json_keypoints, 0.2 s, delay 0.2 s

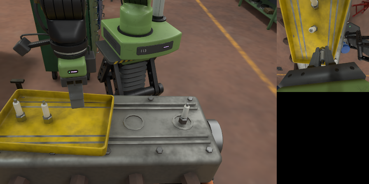R 416 -348 51, 0 0 -100, -98 20 0, 18. Camera 818 -421 398, -67 39 -63, 45 89 7
{"arm": {"points": [416.0, -347.7, 170.7, 434.6, -351.5, 50.7, 397.8, -344.1, 50.6]}}

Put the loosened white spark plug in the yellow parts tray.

{"arm": {"points": [413.4, -351.8, 145.5, 423.5, -355.6, 25.6, 404.4, -349.9, 25.5]}}
